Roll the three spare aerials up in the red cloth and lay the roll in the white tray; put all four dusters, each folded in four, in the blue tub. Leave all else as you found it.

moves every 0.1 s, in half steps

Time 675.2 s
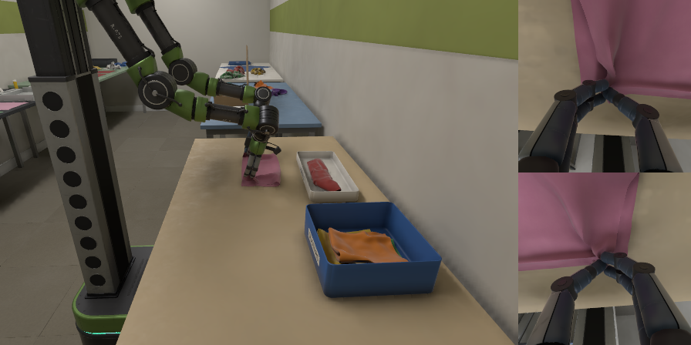C524 R488624527473596499502499400000t500494645i512503646m488505646e421543502 L486624585473596499505500400000t500506644i512497646m488496646e418543607

hold
hold
hold
hold
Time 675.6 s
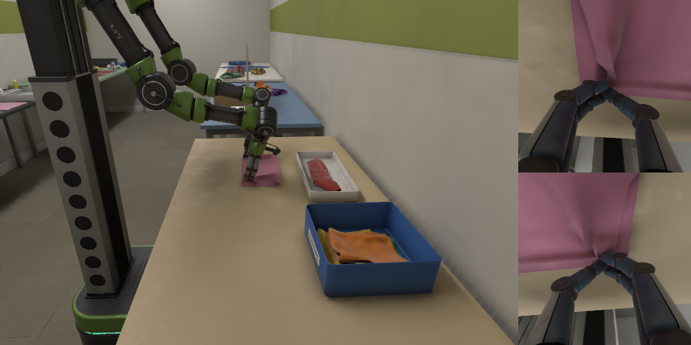C524 R488624527474597498502499400000t500494645i512503646m488505646e420544502 L486624585474597499505500400000t500506644i512497646m488496646e417543607

hold
hold
R497498498t500526484i500481489m500480489 L499498502t500475485i500518490m500520489
R498498493t500515491i500491494m500489494 L498498506t500486491i500508494m500510494
R499498492t500496498i500508499m500506499 L498498509t500505499i500491500m500493499
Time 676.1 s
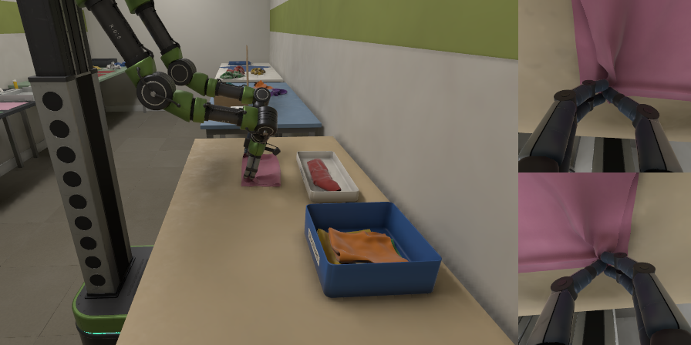C524 R487624527474597498502499400000t500494645i512504646m488505646e420544502 L486624585474597499505500400000t500506644i512497645m488495646e417543607

R499498492t500483500i500515500m500517500 L498498509t500517501i500484500m500484500
R499498492t500481501i500519501m500519501 L498500509t500520502i500481501m500481501
R497498490i500516502 L498498509i500484502
R497498490t500494501i500509501m500506501 L497498510t500506501i500492501m500493501
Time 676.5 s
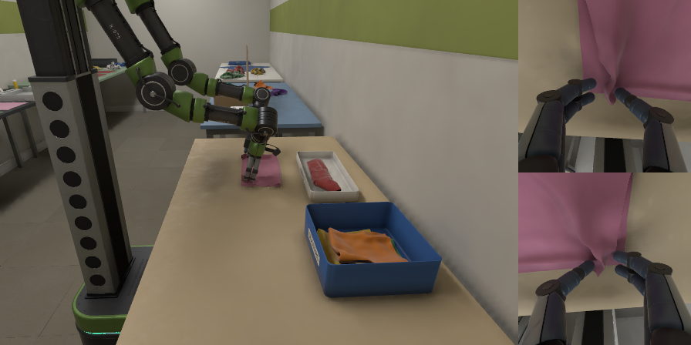C524 R487624525474597498502499400029t500476645i512522646m488523647e420544502 L486624587474597499505500400030t500524645i512478646m488478646e417543607

R497498490i500503500m500501500
L498500506
L498500503
hold
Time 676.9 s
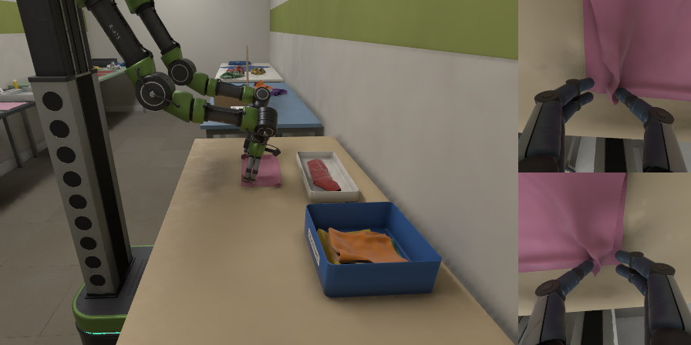C524 R487624524474597498502499400030t500476646i512523646m488523647e420544501 L486624588474597499505500400031t500525646i512477646m488477647e417543608

L497498500
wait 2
R501490498501500498500 L499490502500500497500
R500480497502500494500 L500478503500500493500
R501464496501500488500 L499464504500500490500
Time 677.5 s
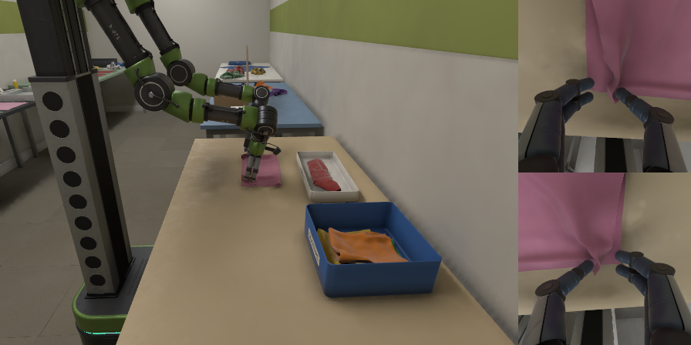C524 R488622524476597499502500400030t500476646i512523646m488523647e419544501 L486623588476597499505500400031t500525646i512477646m488477647e416544608

R500454497501500486500 L498452506501500486500
R506448512500500483500 L494440518500500483500
R513450532500498483500 L489436532500500480500
R519460557500498483500 L481434548501500478500
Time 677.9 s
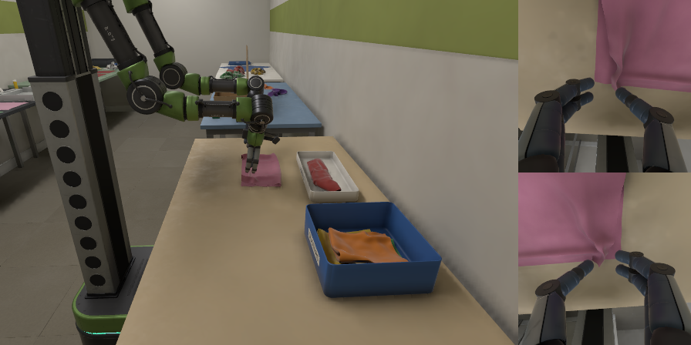C524 R490615527485599499503500400030t500476646i512523646m488523647e413547501 L486613591486599499505500400031t500525646i512477646m488477647e408547608

R525470576500498483500 L475436564501500478500
R528478589501498486500 L470440573501500478500
R529486592501498486500 L468444576503500480500
R527498593502498487500 L466456582502500481500
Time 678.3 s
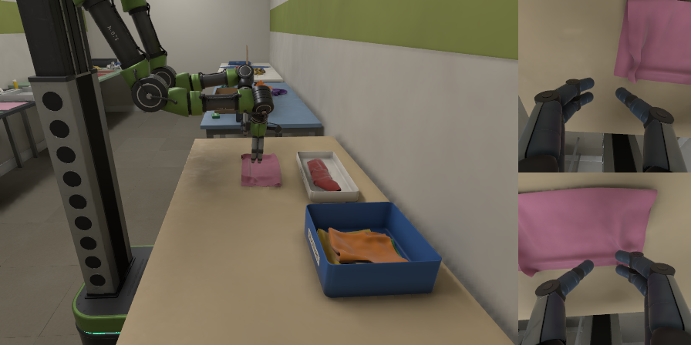C524 R495611541493600499504499400030t500476646i512523646m488523647e414546505 L482604603499600500505500400031t500525646i512477646m488477647e397550611

R524512591501498488500 L466468585501500486500
R522522584502500491500 L466480582501500488500
R519528572502500491500 L471486576502500491500
R513534550 L473490565502500491500
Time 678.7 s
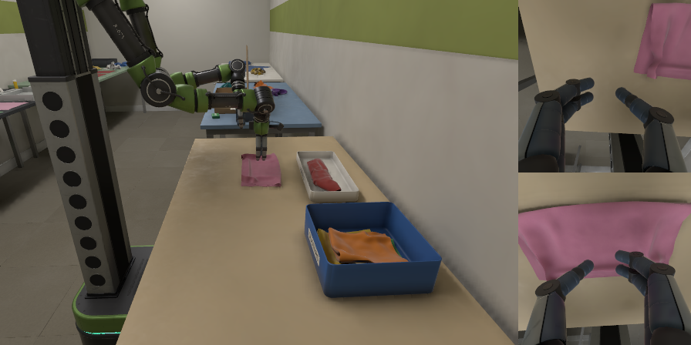C524 R499615554499600499504499400030t500476646i512523646m488523647e419544510 L477600616506600500505499400031t500525646i512477646m488477647e390552612

R508538529 L477492553
R503536512 L482494541501500496500
R499528504 L486494529
R497518500 L490496517501500498500
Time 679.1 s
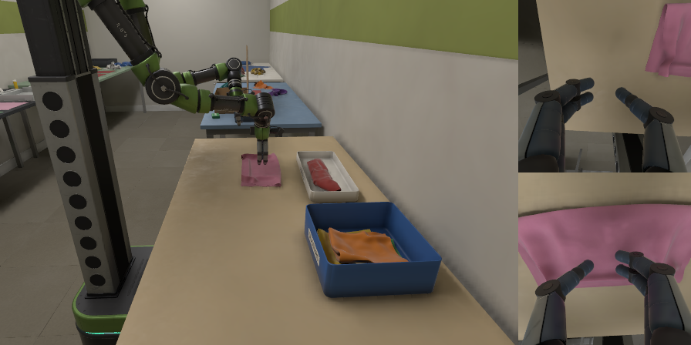C524 R499621557499600500504500400030t500476646i512523646m488523647e421542512 L474599623508600500505499400031t500525646i512477646m488477647e387552613

L494498508501500498500
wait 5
R500498497 L500498497
hold
hold
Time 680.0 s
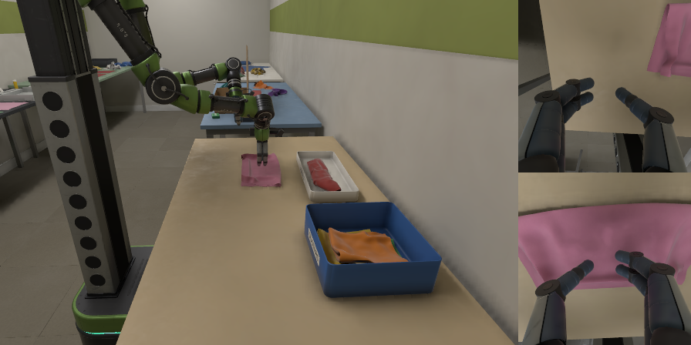C524 R500622557500600500504500400030t500476646i512523646m488523647e422542512 L474599624509600500505500400031t500525646i512477646m488477647e387552613

hold
R498510496
R498520496
R498528496
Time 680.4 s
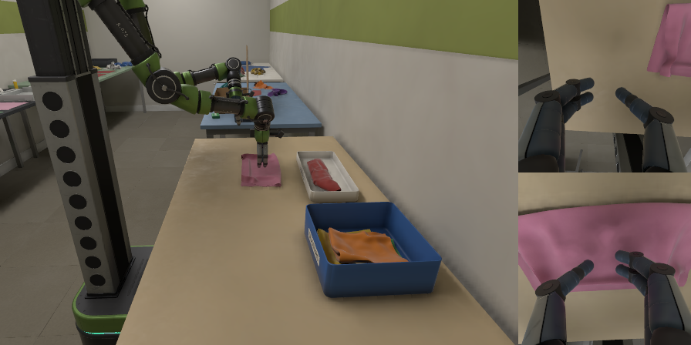C524 R500624556500600500504500400030t500476646i512523646m488523647e422542512 L474599624509600500505500400031t500525646i512477646m488477647e387552613

R500528497
hold
R498508499
hold
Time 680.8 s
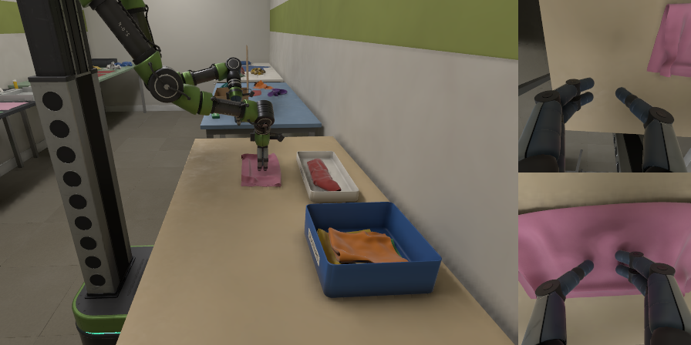C524 R500627556500600500504500400030t500476646i512523646m488523647e424541513 L474599624509600500505500400031t500525646i512477646m488477647e387552613

hold
hold
R498502499
R498506499
R498506499
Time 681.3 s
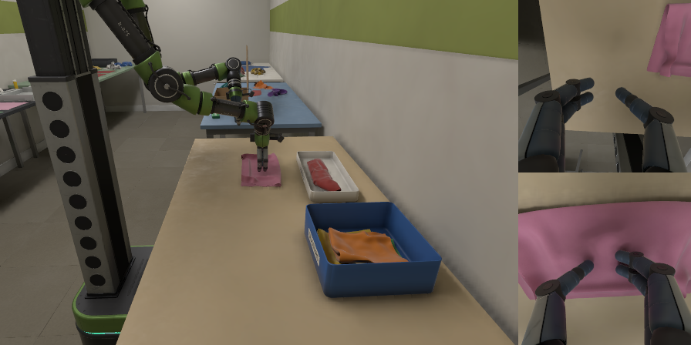C524 R500628556500600500504500400030t500476646i512523646m488523647e424541513 L474599624509600500505500400031t500525646i512477646m488477647e387552613

R498506499
R498508499
hold
R497508498i500500501
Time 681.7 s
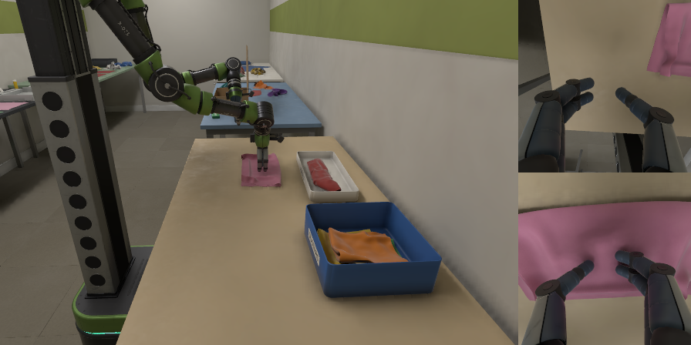C524 R500628556500600500504500400030t500476645i512523646m488523646e424540513 L474599624509600500505500400031t500525646i512477646m488477647e387552613

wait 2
Rt500505500i500496500m500496500
R497506498
R497504498t500505500i500496500
Rt500505500i500496500m500496500
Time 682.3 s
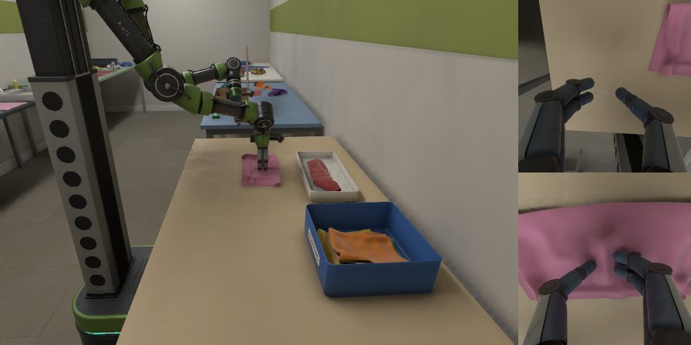C524 R500628556500600500504500400022t500480645i512520646m488520646e424540513 L474599624509600500505500400031t500525646i512477646m488477647e387552613

Rt500504500
Rt500504500i500496500m500496500
Rt500504501i500496501m500496501
Rt500504501
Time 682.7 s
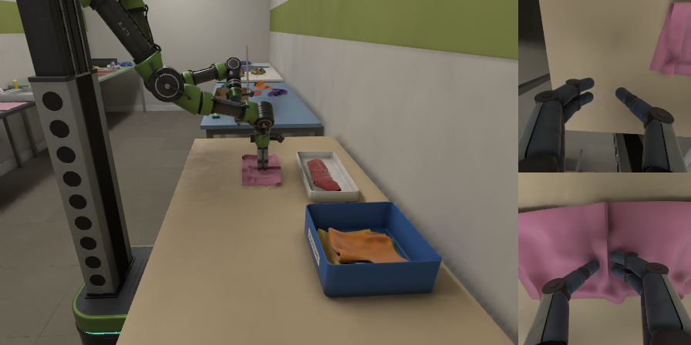C524 R500628556500600500504500400014t500485645i512516646m488516646e424540513 L474599624509600500505500400031t500525646i512477646m488477647e387552613

R496506499t500505500i500496500m500496500
Rt500506500i500495500m500495500
R496506499t500506500i500495500m500495500
R495504496t500505500i500496500m500496500
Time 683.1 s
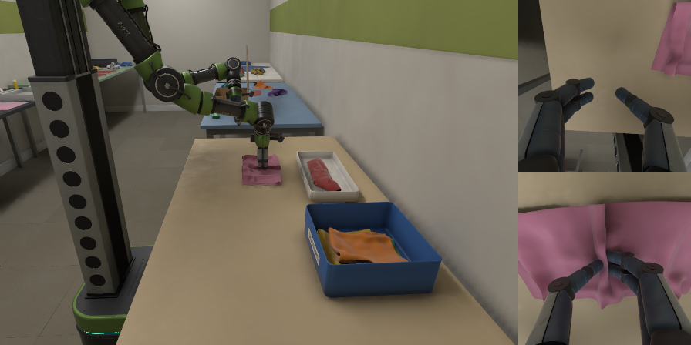C524 R500628557500600500504500400004t500490646i512512647m488512647e424540513 L474599624509600500505500400031t500525646i512477646m488477647e387552613

Rt500500499i500495500m500495500
Rt500500499i500494500m500494500
Ri500494500
Ri500494500m500494500
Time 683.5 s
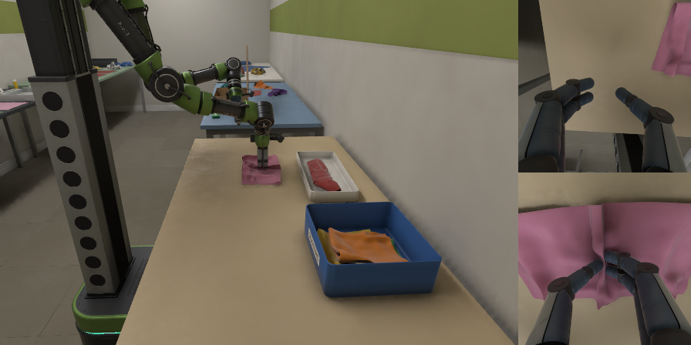C524 R500628556500600500504500400001t500489646i512507647m488507647e424541513 L474599624509600500505500400031t500525646i512477646m488477647e387552613

R496506499i500494500m500494500
Rt500501500i500494500m500494500
R496506499500500500500t500512495i500491496m500491496
R496506499t500523488i500484491m500484491
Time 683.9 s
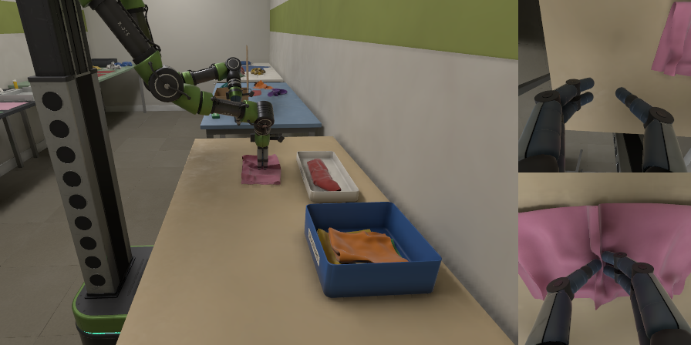C524 R500628556500600500504500400000t500487646i512504648m488504648e424540513 L474599624509600500505500400031t500525646i512477646m488477647e387552613

Rt500531481i500477486m500478486
R496504499t500530482i500478487
hold
Rt500528484m500479488
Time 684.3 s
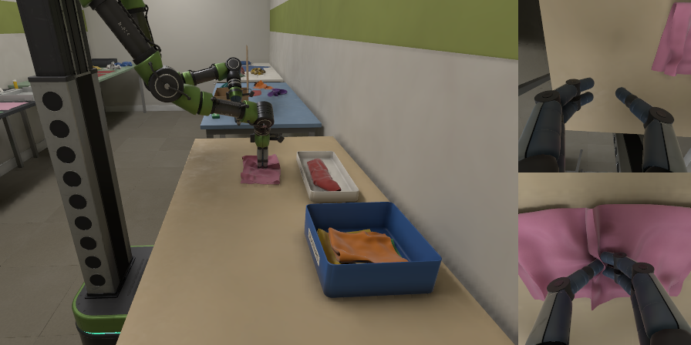C524 R500628556500600500504500400000t500491645i512503646m488502646e424541513 L474599624509600500505500400031t500525646i512477646m488477647e387552613

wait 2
R496496499
R496490499
R496480499
R497470498
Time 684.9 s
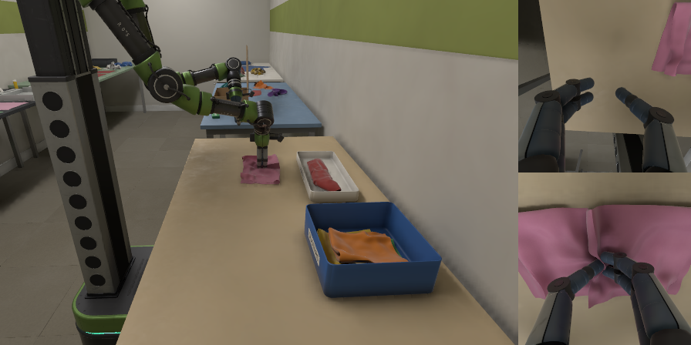C524 R500627556500600500504500400000t500491645i512503646m488502646e423541513 L474599624509600500505500400031t500525646i512477646m488477647e387552613

R497460498
R498452499
R498446499
R498442499
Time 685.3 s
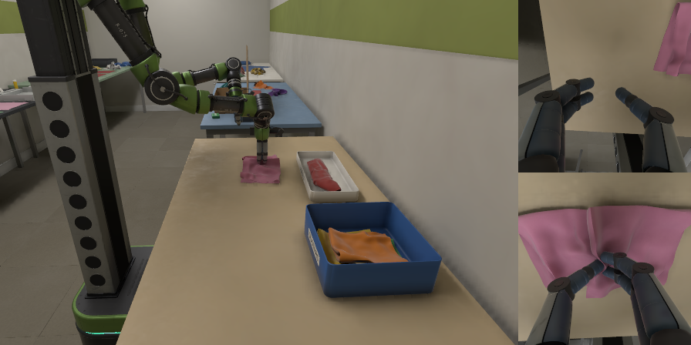C524 R500620556500600500504500400000t500491645i512503646m488502646e421543512 L474599624509600500505500400031t500525646i512477646m488477647e387552613

R498438499
R498436499
R498436499
R497438498
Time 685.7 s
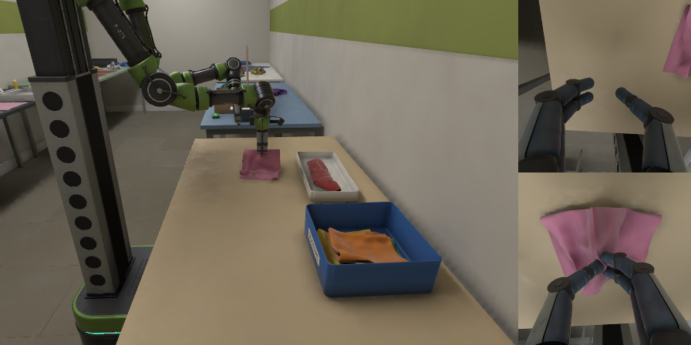C524 R500610556500600500504500400000t500491645i512503646m488502646e419544511 L474599624509600500505500400031t500525646i512477646m488477647e387552613

R498438499
R500438497
R501438496
R502438494
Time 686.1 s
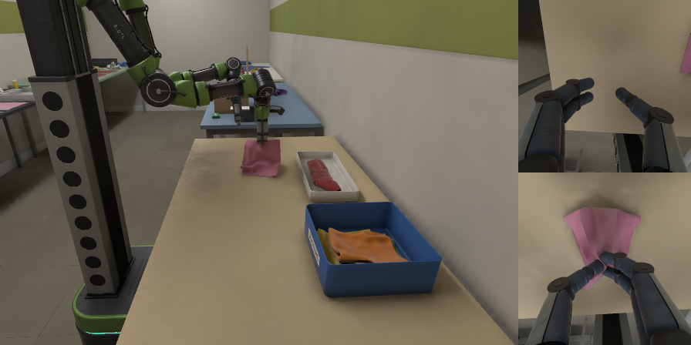C524 R500600556500600500504500400000t500491645i512503646m488502646e418544511 L474599624509600500505500400031t500525646i512477646m488477647e387552613

R505438494
R505438494
R505438494
R503438492
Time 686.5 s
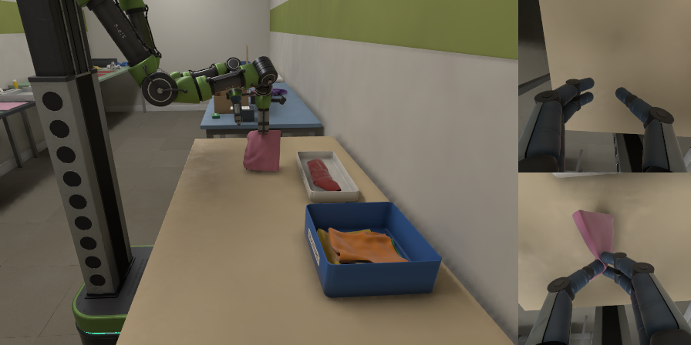C524 R501590555500600500504500400000t500491645i512503646m488502646e419543511 L474599624509600500505500400031t500525646i512477646m488477647e387552613

R503442492
R502448494
R504456495
R502462497
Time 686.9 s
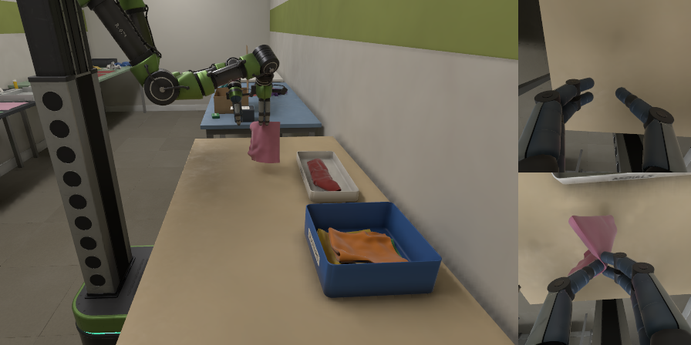C524 R501581554500600500504500400000t500491645i512503646m488502646e421542511 L474599624509600500505500400031t500525646i512477646m488477647e387552613

R501470496
R500478497
hold
R500492497
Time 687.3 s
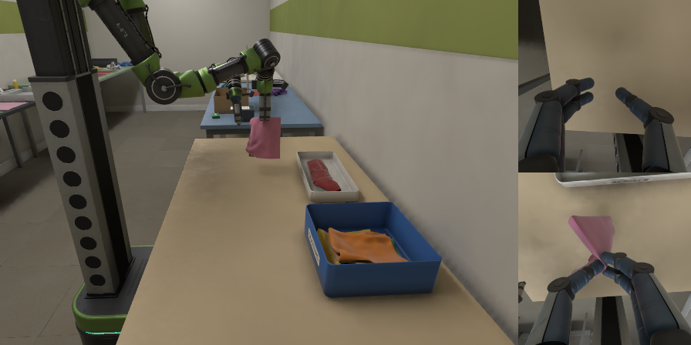C524 R502577554500600500504500400000t500491645i512503646m488502646e422542511 L474599624509600500505500400031t500525646i512477646m488477647e387552613

hold
hold
hold
hold
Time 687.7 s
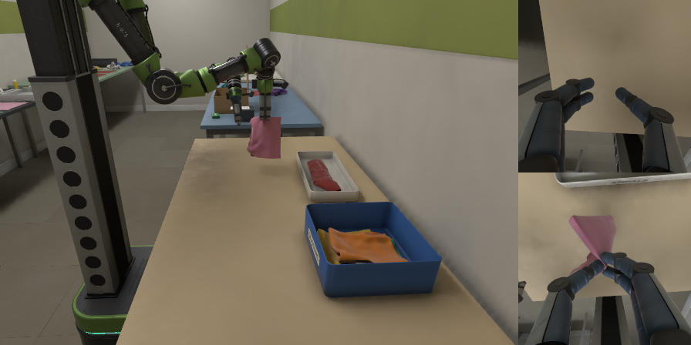C524 R502577554500600500504500400000t500491645i512503646m488502646e422542511 L474599624509600500505500400031t500525646i512477646m488477647e387552613

hold
hold
hold
hold
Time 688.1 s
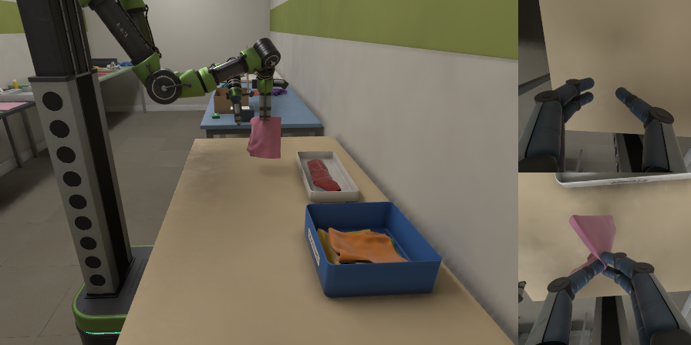C524 R502577554500600500504500400000t500491645i512503646m488502646e422542511 L474599624509600500505500400031t500525646i512477646m488477647e387552613

hold
hold
hold
hold
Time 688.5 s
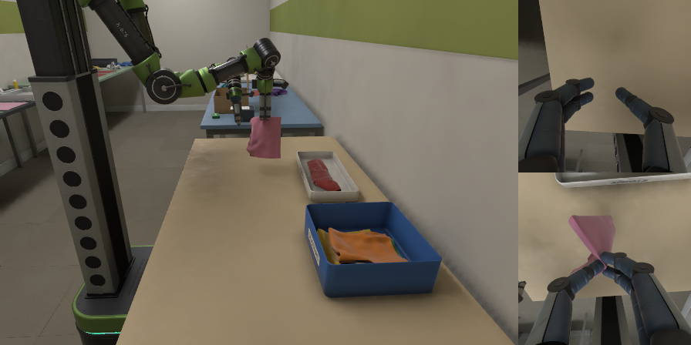C524 R502577554500600500504500400000t500491645i512503646m488502646e422542511 L474599624509600500505500400031t500525646i512477646m488477647e387552613

hold
R506498489
R517498478
R533498460
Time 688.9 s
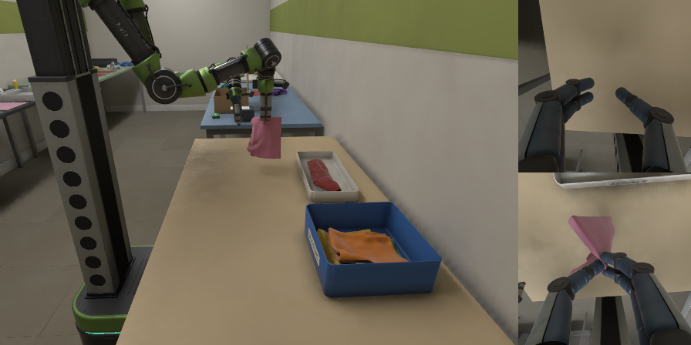C524 R503577553500600500504500400000t500491645i512503646m488502646e423541511 L474599624509600500505500400031t500525646i512477646m488477647e387552613

R544500448
R549500442
R546498442
R540498450
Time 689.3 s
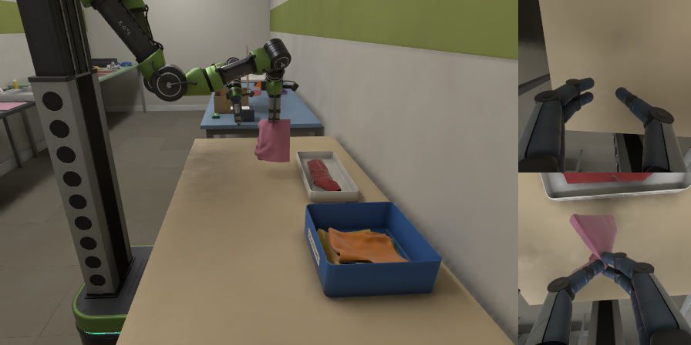C524 R511577544500600500504500400000t500491645i512503646m488502646e429539509 L474599624509600500505500400031t500525646i512477646m488477647e387552613

R529498462
R518498476
hold
hold
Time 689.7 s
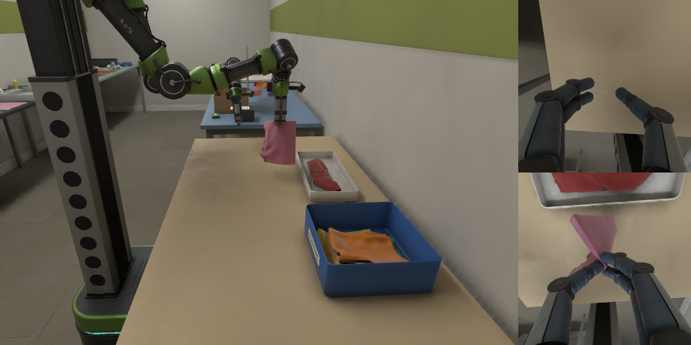C524 R515577539500600500504500400000t500491645i512503646m488502646e432537507 L474599624509600500505500400031t500525646i512477646m488477647e387552612

hold
hold
hold
hold
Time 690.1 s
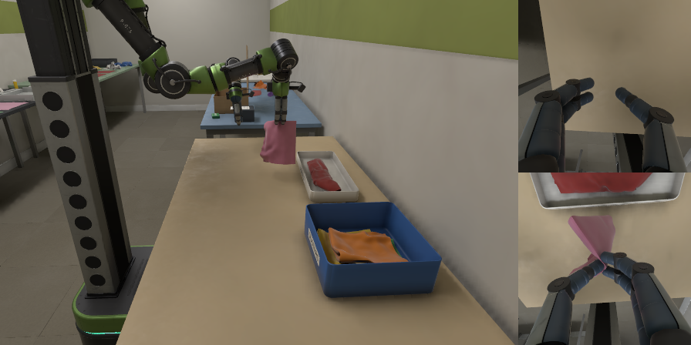C524 R515577539500600500504500400000t500491645i512503646m488502646e432537507 L474599624509600500505500400031t500525646i512477646m488477647e387552612

B502495500
B507486500
B512476500
B516467500
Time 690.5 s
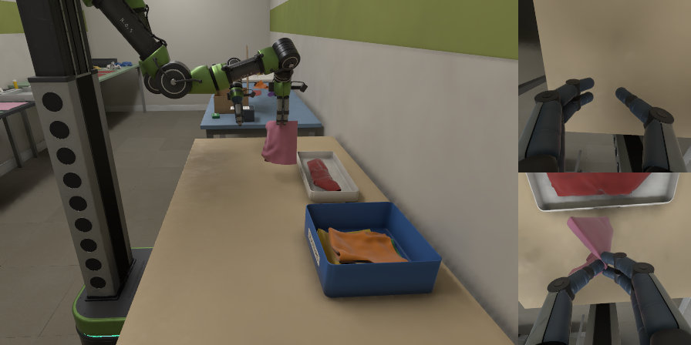C524 R517576535500600499504499400000t500491645i512503646m488502646e435537502 L476599620509600500505499400031t500525646i512477646m488477647e390552607

B520458500
B524451500
B526446500
B528443500
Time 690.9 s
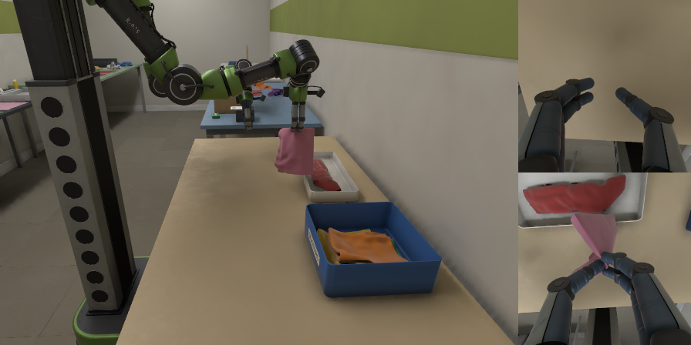C524 R529577513500600500504500400000t500491645i512503646m488502646e446537481 L488599598509600500505500400031t500525646i512477646m488477647e401552587

B529441500
B529440500
B528441500
B527445500
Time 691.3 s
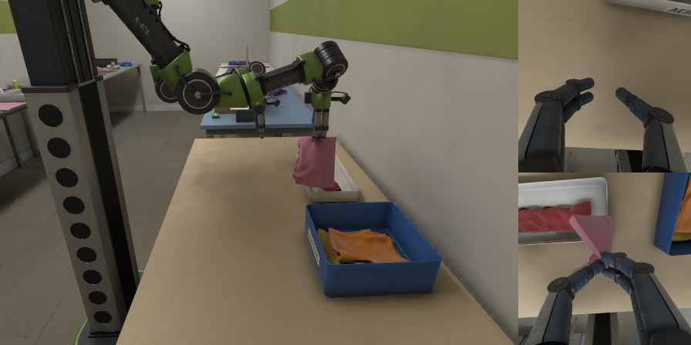C524 R542577488500600500504500400000t500491645i512503646m488502646e459537456 L501599573509600500505500400031t500525646i512477646m488477647e414552562

B525450500
B521456500
B518463500
B514471500
